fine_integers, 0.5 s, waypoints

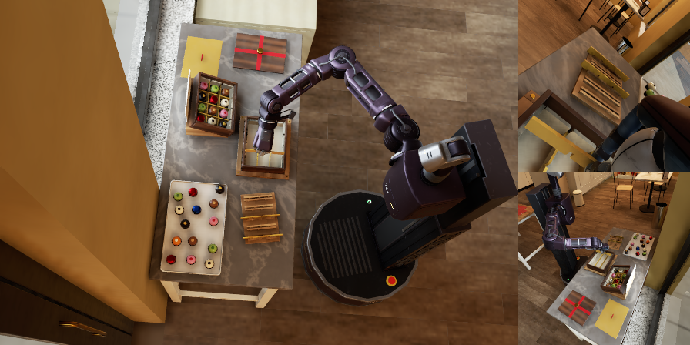R 464 -272 900, 5 2 -100, 33 94 4, 0, tips 13 31 105, 14 43 105, 5 37 57, -8 34 51, -18 33 47. Base. Camera 760 400 2683, -14 -32 -94, -98 20 8
46403,-27226,89962,5249,30465,474,0,1286,3127,10458,1400,4281,10530,538,3653,5729,-794,3388,5138,-1817,3317,4678,0,0,0

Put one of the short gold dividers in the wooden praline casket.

46233,-27235,88716,5276,30591,441,0,1341,3823,10219,1491,4136,10447,536,3653,5719,-798,3392,5119,-1801,3318,4677,9,5,1
